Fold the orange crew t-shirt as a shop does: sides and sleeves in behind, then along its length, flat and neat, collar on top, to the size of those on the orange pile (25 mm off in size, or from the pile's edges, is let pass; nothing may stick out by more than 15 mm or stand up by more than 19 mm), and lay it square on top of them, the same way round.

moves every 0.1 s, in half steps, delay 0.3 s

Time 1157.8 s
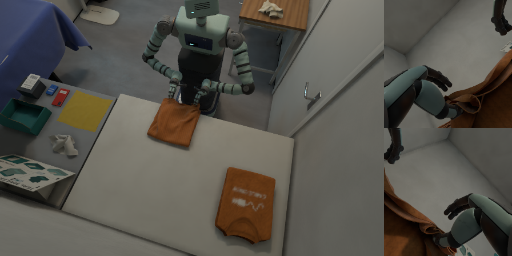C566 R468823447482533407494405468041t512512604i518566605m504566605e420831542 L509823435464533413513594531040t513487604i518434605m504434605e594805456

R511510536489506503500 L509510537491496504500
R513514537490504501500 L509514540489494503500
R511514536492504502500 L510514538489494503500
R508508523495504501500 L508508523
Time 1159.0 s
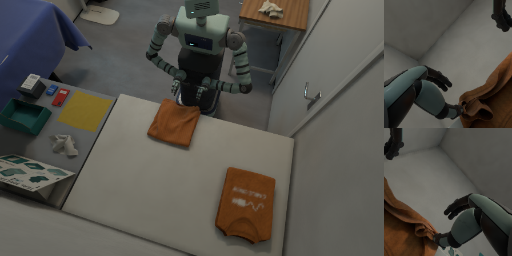C566 R472828459475521405495402480041t512512604i518566605m504566605e425835551 L513827447468521408507598520040t513487604i518434605m504434605e594817465

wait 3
R498482496508500498500t500497500i500503500m500503500
R495466493519500495500t500492500i500509500m500509500
R493460492522498494500t500487500i500514500m500514500e490494490
R496460491521498496500t500488500m500512500e490494485
R496460491521500496500e499498486
R494462490522500494500
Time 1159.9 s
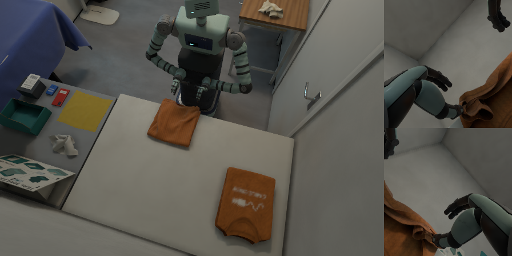C566 R471825458476526406493403475043t512511604i518567605m504567605e424835551 L513827447468521408507598520040t513487604i518434605m504434605e594817465

R491468479524498495500
R488474468524496495500
R487478463524496495500
R487480463525496496500
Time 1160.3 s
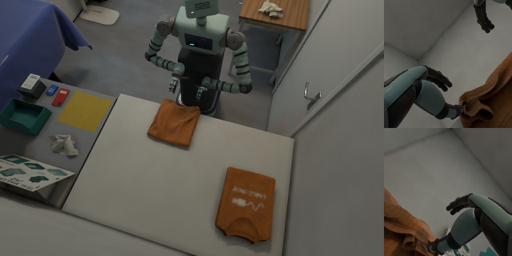C566 R470817456478544413489410457069t512498604i518580605m504580605e424834548 L513827447468521408507598520040t513487604i518434605m504434605e594817465

R487478463526496494500e504492449
R487476463525496493500e504490445
R487478463525496493500e509490445
R487480463526498494500e514488443
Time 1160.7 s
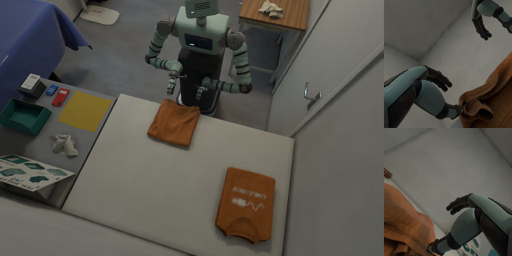C566 R468814449482559421488419443070t512498604i518580605m504581605e425833540 L513827447468521408507598520040t513487604i518434605m504434605e594817465

R487478463525498496500e515484442
R488480461525496496500
R485488454526494494500
R483496444528494495500
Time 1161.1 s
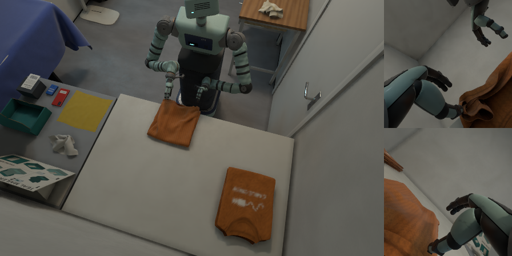C566 R464810439487576436486435426070t512498604i518580605m504581605e427831528 L513827447468521408507598520040t513487604i518434605m504434605e594817465

R481500441530496496500
R481500441528496495500
R481500441527496497500e500456440
R484500440527494497500
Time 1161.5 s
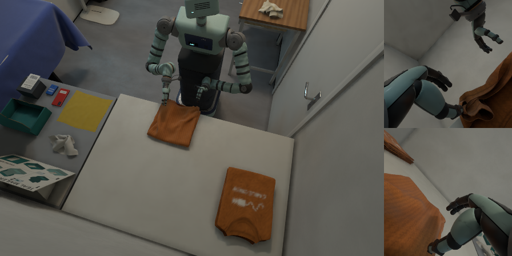C566 R461808429492588452487452413070t512498604i518580605m504581605e430826515 L513827447468521408507598520040t513487604i518434605m504434605e594817465

R482500439528494495500
R481502441527496497500
R483510449524498498500
R487520458520498498500
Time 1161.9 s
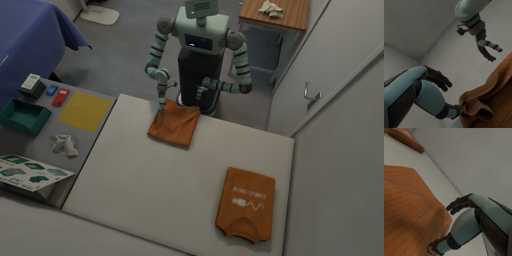C566 R457809417496595470489470405070t512498604i518580605m504581605e431817501 L513828447468521408507598520040t513487604i518434605m504434605e594817465

R488524461517498498500
R488522465516498500500
R493514480
hold
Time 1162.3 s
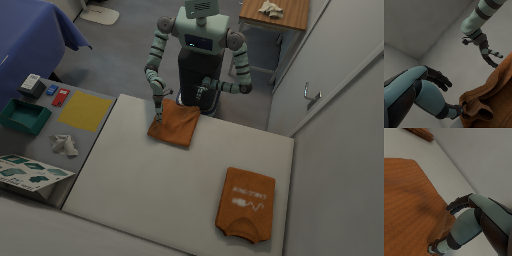C566 R454812405500600491492491401070t512498604i518580605m504581605e433806491 L513827447468521408507598520040t513487604i518434605m504434605e594817465

R499498502
hold
R499500502500500500500
R496508502
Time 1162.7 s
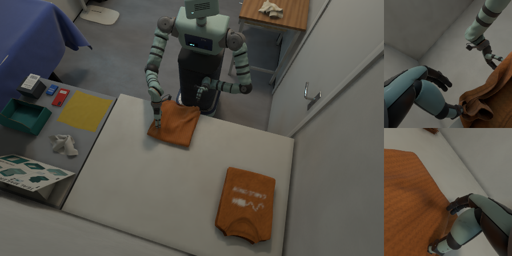C566 R452816399500600500493500400070t512498604i518580605m504581605e435802487 L513828447468521408507598520040t513487604i518434605m504434605e594817465

R495518504
R495518504
R493514505
R490510506500502500500
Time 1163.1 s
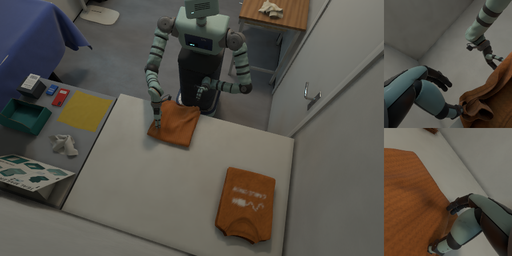C566 R452817399500600500493500400070t512498604i518580605m504581605e435802488 L513827447468521408507598520040t513487604i518434605m504434605e594817465

R487506506
R484504507500504500500
R484504507500506500500
R484504507499506502500
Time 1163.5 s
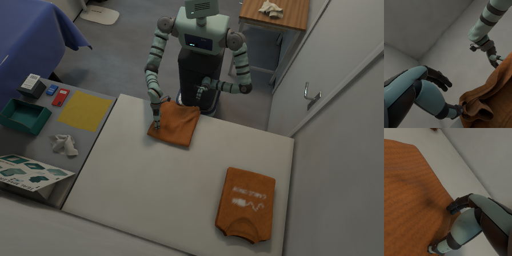C566 R450821400500600500493500400070t512498604i518580605m504581605e434804489 L513827447468521408507598520040t513487604i518434605m504434605e594817465

R484502507499504502500
R487502506500504500500
R488500505500506500500
R491492504
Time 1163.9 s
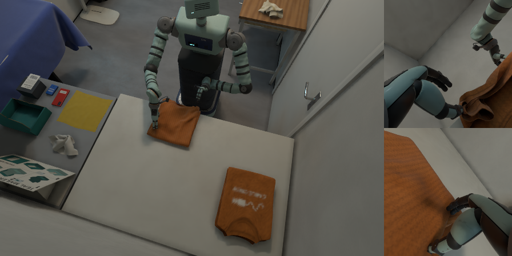C566 R447823400500600500489500401070t512498604i518580605m504581605e432805491 L513827447468521408507598520040t513487604i518434605m504434605e594817465

R494480506
R500472507
R502468508
R505468507
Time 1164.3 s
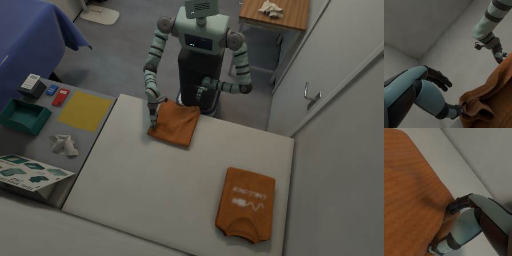C566 R444823401500600500486500401070t512498604i518580605m504581605e431806491 L513827447468521408507598520040t513487604i518434605m504434605e594817465

R506468510
R512474523500502500500
R519482536
R520486541500504500500
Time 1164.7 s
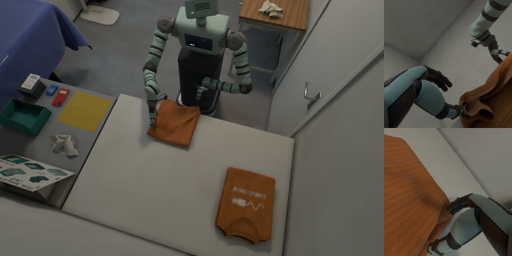C566 R444817402499600500486500401070t512498604i518580605m504581605e431804491 L513827447468521408507598520040t513487604i518434605m504434605e594817465

R521486544501504498500
R521486544503504499500
R519488539502504501500
R514492524
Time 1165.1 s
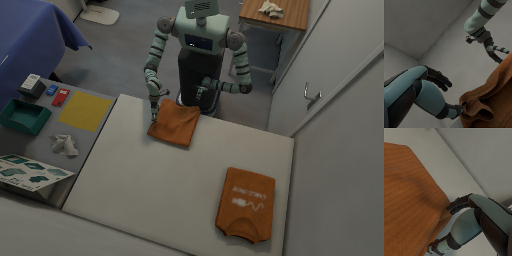C566 R448813409499600499484499401070t512498604i518580605m504581605e432808492 L513827447468521408507598520040t513487604i518434605m504434605e594817465

Re497498501
R500496504
hold
R501498505
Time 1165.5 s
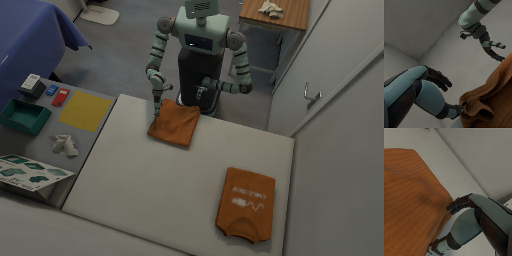C566 R451811416500600499481499402070t512498604i518580605m504581605e434811494 L513827447468521408507598520040t513487604i518434605m504434605e594817465

R510500519501502498500
R517500535
R519502543
R521502544503502499500
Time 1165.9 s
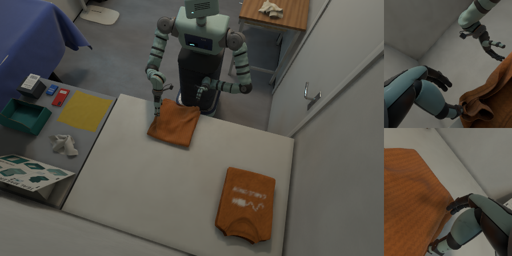C566 R451811416500600500481500402070t512498604i518580605m504581605e434811495 L513827447468521408507598520040t513487604i518434605m504434605e594817465

R519502543
R519502543
R520504541503502499500e504516514
R520506541e492510514
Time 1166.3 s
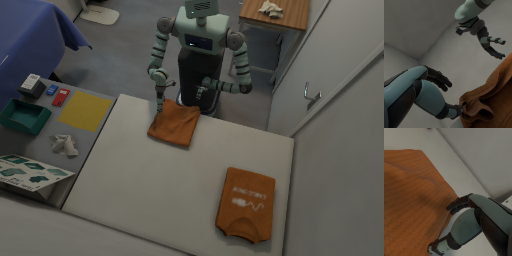C566 R456812425501600500480501402070t512498604i518580605m504581605e437816498 L513827447468521408507598520040t513487604i518434605m504434605e594817465

R518512538503502499500e497512517
R517520535504504500500e507518520
R515522534504504500500
R514524531503502499500
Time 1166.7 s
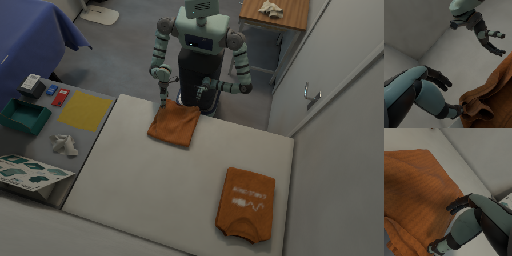C566 R460814434501600501479501402070t512498604i518580605m504581605e438821502 L513827447468521408507598520040t513487604i518434605m504434605e594817465

R513520530503502499500
R509516528
R507512527e495512518
R507506527e489508515
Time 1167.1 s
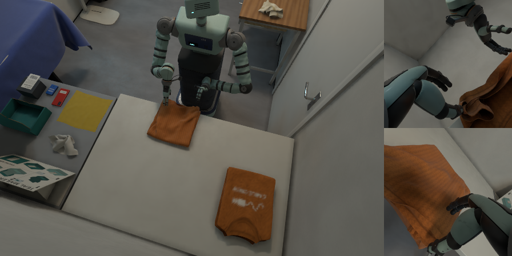C566 R463819441501600503476504403070t512498604i518580605m504581605e440825507 L513827447468521408507598520040t513487604i518434605m504434605e594817465

R507502527498500499500e488506514
R507500527e489504515
R506500529498500499500e496508516
R506500529497500501500e502510517
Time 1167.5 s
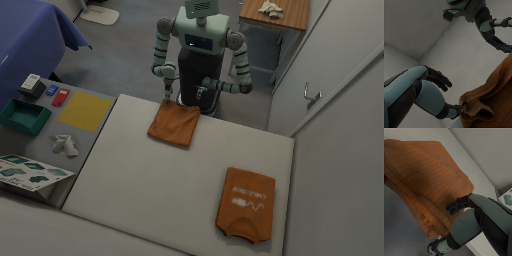C566 R465822447501600504476504403070t512498604i518580605m504581605e440828511 L513827447468521408507598520040t513487604i518434605m504434605e594817465

R507502527497500501500e503512518
R509498528496500502500e502510517
R508496530491500504500e498510520
R506492526487500502500e494508522
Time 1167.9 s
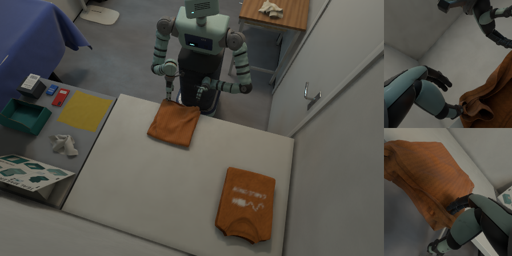C566 R467823453501600502476502403070t512498604i518580605m504581605e439831516 L513828447468521408507598520040t513487604i518434605m504434605e594817465

R503494518e495504513
Re496500502
L499498502
hold
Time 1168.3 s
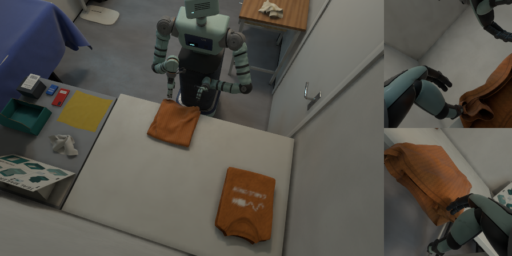C566 R469823458499600495476495403070t512498604i518580605m504581605e439833520 L513827447468521408507598520040t513487604i518434605m504434605e594817465

R501496503497500501500t500499500i500502500m500501500 Lt500503500i500497500m500497500
R500496507489500503500t500493500i500506500m500507500 L501498503t500509500i500491500m500491500
R499498509481500505500t500488497i500512497m500513498 L502500504499500502500t500514500i500486500m500486500
R500498512478500506500t501484494i500516494m500517495 L502500504t500517500i500483500m500483500
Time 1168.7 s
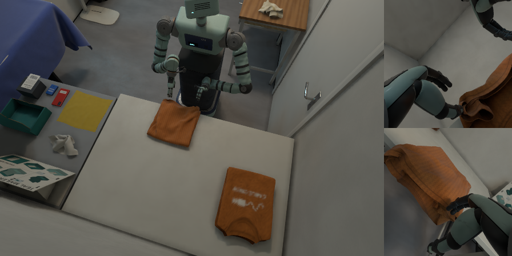C566 R469823459499600495476495403070t512498604i518580605m504581605e439833521 L513828447468521408507598520040t513487604i518434605m504434605e594817465

R500498512478500506500t502484491i500517490m500518491 L502500504t500518498i500484498m500483499
R501500510479498504500t497485490i500518488m500518488 L502500504498500499500t500518494i500483494m500482496
R501500510479498504500t497488490i500513490m500513490 L502500504t501517492i500483491m500482492
R501500510478500506500 L502500504t500517489i500482488m500485491
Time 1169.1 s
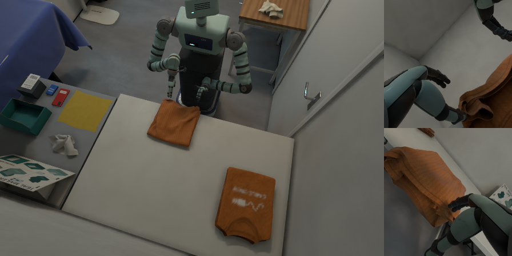C566 R469823460496599485476484404081t512488603i518589604m504590604e430831523 L513828447468521408506598520061t513497605i518423605m504423605e594817466

R504500509477500503500e521530556 L502500504499500502500t498514490i500485489m500485489e498496496
R503500511477500503500t502498498e587572605 L502500504t500509492
R498500511477500508500e594562614 L502500504497502501500
R497502510477502508500e536524578 L502500504t501503497
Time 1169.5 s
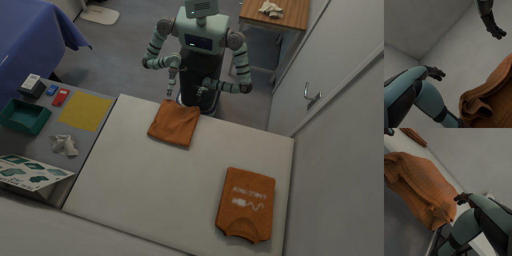C566 R469823461491594467478465409081t510471591i518609591m503610592e420828527 L514828448468520407507598519080t513521597i518400597m503399598e594817466

R498506508478502506500e482498543 L502502501
R499508506478502506500 L502502501499498502500
R498508503478502506500 L501502503
R500506504478500506500 L502502504498498499500
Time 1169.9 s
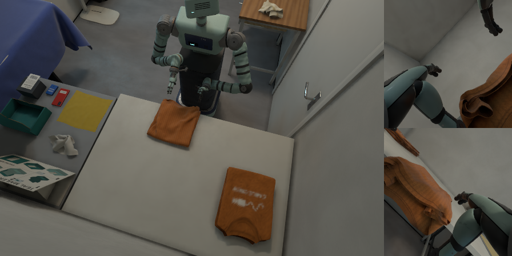C566 R469824463488587452479450416081t512469589i518610590m503611591e435839547 L514829448467518407506598517080t513531589i518390590m503389591e594817466

R501506505479500504500 L502500504
R501508505479502504500 L502500504497500501500
R499508506478502506500 L502502504
R499508506478500506500 L502502504
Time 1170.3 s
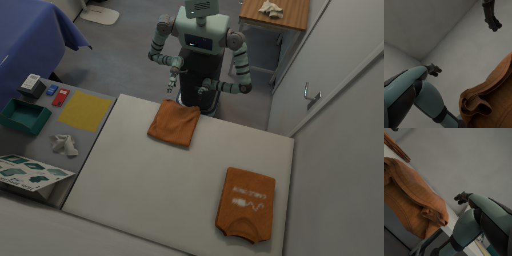C566 R468825463483577438482436425081t512469589i518610590m503611591e428836553 L515830448468517407506598516080t513531589i518390590m503389591e594818466

R500508504479500504500e483490506 L502500504497498501500
R500508504479500504500e486492504 L503500502
R501508505478500506500e491496504 L502502501e504508509
R501508505478502506500e496498502 L502502504499498502500e504510514
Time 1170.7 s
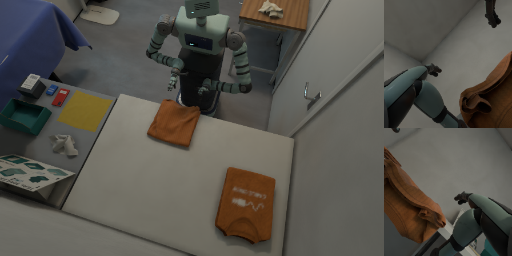C566 R468827464480565427484424437081t512469589i518610590m503611591e425835557 L515831449468516407505599515080t513531589i518390590m503389591e594819467

R501508503478502506500 L502502504e502510513
R501510503478502506500 L502502504e502506508
R499512502478502506500 L502504504498498499500
R499510502478502506500 L501504503497498501500
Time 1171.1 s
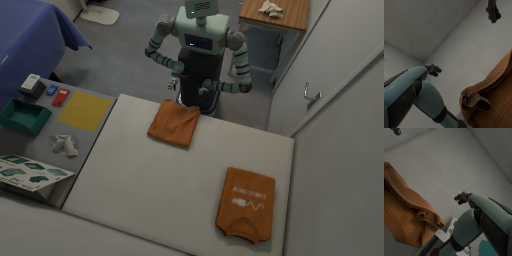C566 R468829464477551417487414451081t512469589i518610590m503611591e422833558 L515832449469515406504599514080t513531589i518390590m503389591e595820469

R501510503478502506500 L501502503
R501510503477502508500 L502502504497498501500
R501510503477500508500 L502502504
R499510502478500506500 L502502504
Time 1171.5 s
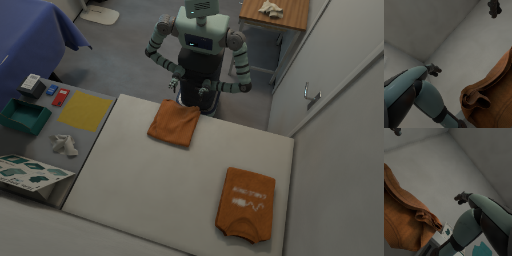C566 R468831464474537411490407464081t512469589i518610590m503611591e423834558 L516833449470514405504599513080t513531589i518390590m503389591e595822471

R500510500479502504500 L502502504
R502504501486502504500
hold
L502498501498498499500
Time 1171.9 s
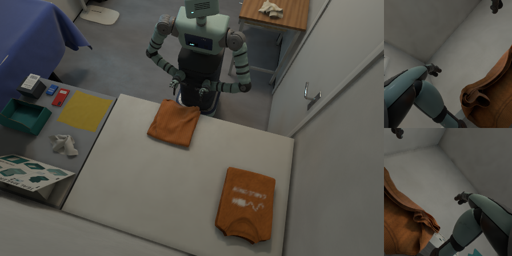C566 R468834464472518406495402483081t512469589i518610590m503611591e425835556 L516834450471512405503599512080t513531589i518390590m503389591e594823472

hold
hold
R496500491497500501500 L496498491496500502500
R492500482492500502500 L493498480494502503500
